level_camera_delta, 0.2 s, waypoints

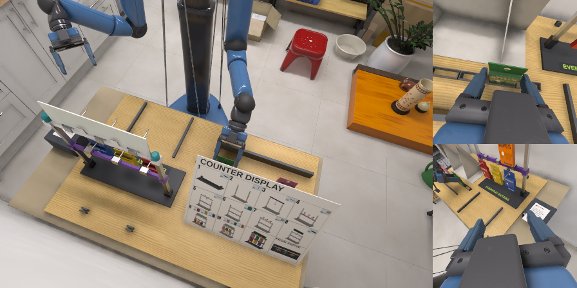R -461 651 660, 38 56 -74, -89 0 -46, 94. L 82 829 383, -27 61 -74, -94 0 34, 74. Base. Camera 1763, 5 88 48, 100 -5 0

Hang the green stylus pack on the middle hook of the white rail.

R500500500 L498505494 B500500500
